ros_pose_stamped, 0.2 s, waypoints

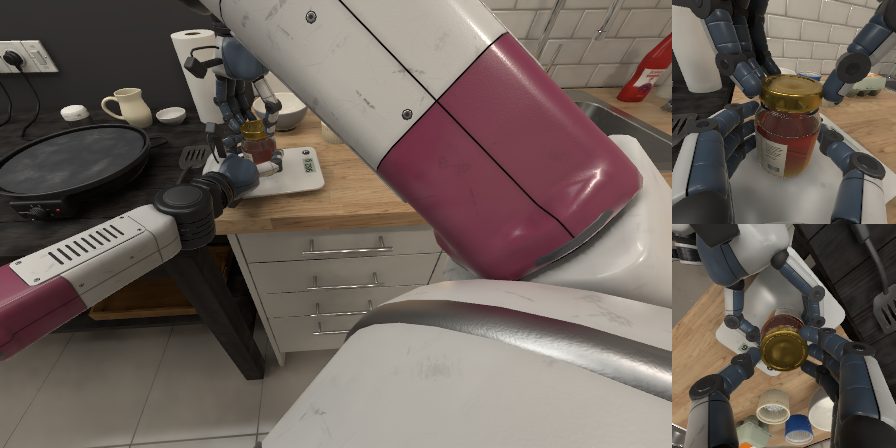R 653 -347 123, 0 0 -100, 98 18 0, 52, tips 0 -36 145, 23 26 146, 0 34 146, -23 27 146. L 652 -340 62, 48 -87 -13, -88 -48 0, 63, tips 0 43 144, 23 -35 147, 0 -37 147, -23 -36 147. Camera 194 -61 361, 47 -54 -70, -75 -66 0
right_pose: {position: {x: 0.6528, y: -0.3471, z: 0.1231}, orientation: {x: 0.639, y: 0.769, z: -0.001, w: 0.002}}
right_gripper: {position: 0.0523}
right_thumb: {thumb_x: 0.0000, thumb_y: -0.0356, thumb_z: 0.1446}
right_index: {index_x: 0.0230, index_y: 0.0262, index_z: 0.1457}
right_middle: {middle_x: 0.0000, middle_y: 0.0344, middle_z: 0.1464}
right_ring: {ring_x: -0.0230, ring_y: 0.0267, ring_z: 0.1458}
left_pose: {position: {x: 0.6524, y: -0.3403, z: 0.0624}, orientation: {x: 0.647, y: -0.382, z: 0.569, w: 0.335}}
left_gripper: {position: 0.0628}
left_thumb: {thumb_x: 0.0000, thumb_y: 0.0434, thumb_z: 0.1444}
left_index: {index_x: 0.0230, index_y: -0.0354, index_z: 0.1472}
left_middle: {middle_x: 0.0000, middle_y: -0.0370, middle_z: 0.1468}
left_ring: {ring_x: -0.0230, ring_y: -0.0364, ring_z: 0.1470}

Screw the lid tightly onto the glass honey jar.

right_pose: {position: {x: 0.6535, y: -0.3478, z: 0.1240}, orientation: {x: 0.637, y: 0.771, z: -0.001, w: 0.002}}
right_gripper: {position: 0.0389}
right_thumb: {thumb_x: 0.0000, thumb_y: -0.0331, thumb_z: 0.1441}
right_index: {index_x: 0.0230, index_y: 0.0258, index_z: 0.1458}
right_middle: {middle_x: 0.0000, middle_y: 0.0324, middle_z: 0.1465}
right_ring: {ring_x: -0.0230, ring_y: 0.0262, ring_z: 0.1458}
left_pose: {position: {x: 0.6532, y: -0.3409, z: 0.0625}, orientation: {x: 0.650, y: -0.376, z: 0.571, w: 0.332}}
left_gripper: {position: 0.0493}
left_thumb: {thumb_x: 0.0000, thumb_y: 0.0410, thumb_z: 0.1444}
left_index: {index_x: 0.0230, index_y: -0.0339, index_z: 0.1472}
left_middle: {middle_x: 0.0000, middle_y: -0.0356, middle_z: 0.1468}
left_ring: {ring_x: -0.0230, ring_y: -0.0350, ring_z: 0.1470}
